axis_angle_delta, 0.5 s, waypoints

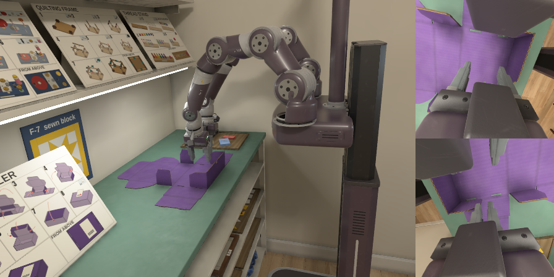R 468 -61 73, -1 13 -99, 100 0 -1, 16. L 463 35 74, 1 -26 -97, -100 -1 -1, 62. Base. Camera -45 1172 561, 36 -88 -31, -93 -36 -8

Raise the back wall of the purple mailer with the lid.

right position: -0.1 0.0 -0.2; rotation: -0.31 0.88 -0.35 0.1; gripper: 1.6
left position: -7.0 0.5 1.9; rotation: 0.27 0.47 -0.84 0.4; gripper: 4.7
base: 0.0 0.0 0.0
